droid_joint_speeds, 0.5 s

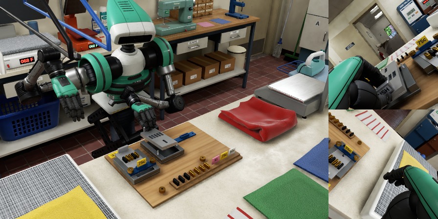R joints -49 73 104 116 95 -97 10, 341 -467 262, 0 0 -100, 100 0 0, 96, tips 15 -12 123, 21 106 124, 4 106 125, -13 107 122, -28 104 102. L joints 43 -2 -79 119 -40 -99 61, 390 -151 73, 62 -9 -78, -77 9 -63, 8, tips 15 -35 125, 20 -58 126, 5 -58 125, -12 -59 122, -28 -53 109. Torso joints 214. Base. Camera 1347 -924 870, -64 59 -49, 67 74 2

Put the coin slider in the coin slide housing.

[0.00, 0.00, 0.00, 0.00, 0.00, 0.00, 0.00, 0.00, 0.000, 0.000, 0.000, 0.000, 0.000, 0.000, 0.000, 0.000, 0.000, 0.000, 0.000, 0.000, 0.000, 0.000, 0.000, -0.04, 0.03, -0.01, -0.02, -0.03, 0.04, 0.03, 1.00, 0.000, 0.000, 0.000, 0.000, 0.000, 0.000, 0.000, 0.000, 0.000, -0.002, -0.001, 0.000, 0.000, 0.000, 0.000, 0.000, 0.000, 0.000, 0.000]
